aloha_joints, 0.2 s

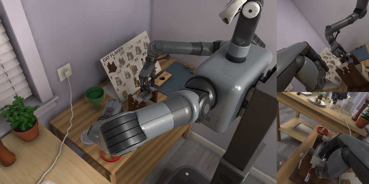R joints 36 40 -43 103 89 -77 -39, 464 -43 166, -23 2 -97, -6 100 3, 28, tips 16 25 124, 26 69 125, 6 69 125, -13 40 66. L joints -18 114 -36 129 41 47 18, 391 247 260, 31 -57 -77, -38 67 -64, 0, tips 23 -44 80, 24 -48 124, 6 -44 75, -13 -40 67. Torso joints 756. Base. Camera -179 725 1090, 50 -52 -69, -72 -69 0
[-0.319, 1.982, -0.621, 2.243, 0.718, 0.819, 0.320, 0.00, 0.023, -0.044, 0.080, 0.024, -0.048, 0.124, 0.006, -0.044, 0.075, -0.013, -0.040, 0.067, 0.620, 0.699, -0.748, 1.793, 1.548, -1.341, -0.683, 0.29, 0.016, 0.025, 0.124, 0.026, 0.069, 0.125, 0.006, 0.069, 0.125, -0.013, 0.040, 0.066, 0.756, 0.000, 0.000, 0.000]

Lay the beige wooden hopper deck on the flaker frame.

[-0.319, 1.982, -0.621, 2.243, 0.718, 0.820, 0.319, 0.00, 0.023, -0.045, 0.080, 0.024, -0.047, 0.124, 0.006, -0.043, 0.075, -0.013, -0.040, 0.066, 0.644, 0.720, -0.715, 1.838, 1.577, -1.374, -0.637, 0.29, 0.016, 0.024, 0.124, 0.026, 0.069, 0.125, 0.006, 0.069, 0.125, -0.013, 0.041, 0.066, 0.756, 0.000, 0.000, 0.000]
